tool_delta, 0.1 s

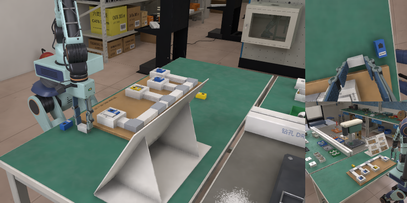R -262 571 957, 0 100 0, -86 0 50, 48. Base. Camera 613, 1 45 89, 100 -2 0

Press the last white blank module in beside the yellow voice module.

R499500491500500500489 B500500500
